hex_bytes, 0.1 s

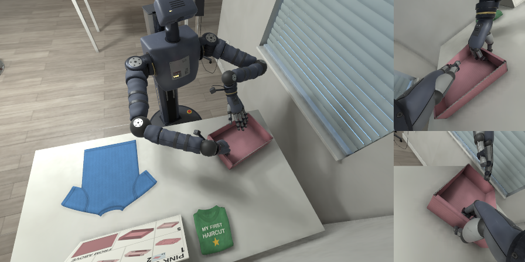R 155 873 417, 0 100 0, 80 0 61, 5, tips 16 39 123, 21 58 125, 4 59 124, -13 58 121, -28 57 109. L 225 796 591, 1 100 -1, -46 2 89, 26, tips 58 -103 74, 26 -139 101, 4 -149 107, -17 -141 101, -39 -118 90. Base. Camera 1677, 4 85 53, 100 -5 0

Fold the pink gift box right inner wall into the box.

800800800800800800FFF800800800800800800800800800800800800800800800800800800800800800DE27E28998587B297C8D47F39B28C280E8F2891806856850800800800
